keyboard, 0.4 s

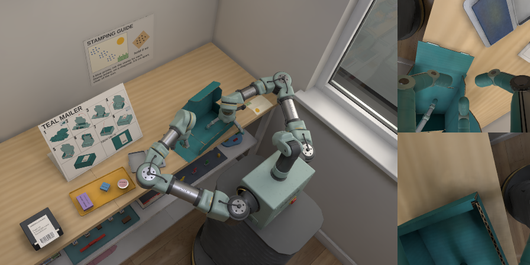R 310 1491 1212, 11 95 28, -11 29 -95, 142, tips 0 -109 127, 94 55 129, -96 56 128. L 54 1404 1019, -8 96 28, -98 -3 -18, 39, tips 0 28 133, 24 -14 132, -24 -14 133. Base. Camera 2360, 9 79 60, 99 -11 0

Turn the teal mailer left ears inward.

R> x1 L> a30 f33 w54
